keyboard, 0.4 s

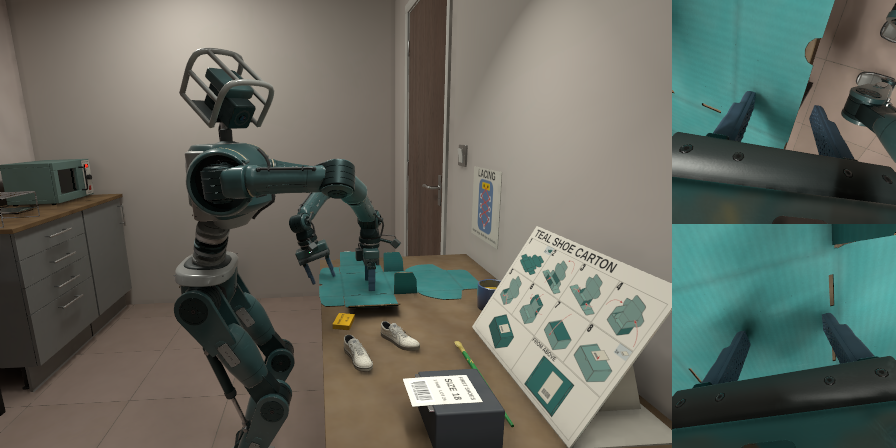R 96 484 1285, -1 100 0, 5 0 -100, 84. L -61 498 1387, 34 94 1, -94 34 -3, 64. Base. Camera 507, -1 22 98, 100 3 0

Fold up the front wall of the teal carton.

R> d2 f3 L> d3
